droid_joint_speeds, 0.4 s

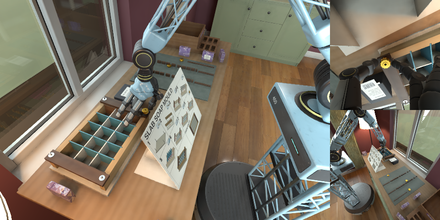R joints 18 41 13 111 -17 30 -42, 675 -80 116, 1 0 -100, 66 75 1, 35, tips 0 -30 176, 30 125 157, 0 28 178, -30 124 157. Torso joints 604. Base. Camera 549 500 726, 4 -70 -72, -99 -12 6

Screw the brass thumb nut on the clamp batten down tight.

[0.00, 0.00, 0.00, 0.00, 0.00, 0.00, 0.00, 0.80, 0.000, 0.010, -0.002, 0.000, 0.000, 0.000, 0.000, -0.008, 0.000, 0.000, 0.000, 0.000, 0.000, 0.000, 0.000, 0.000]
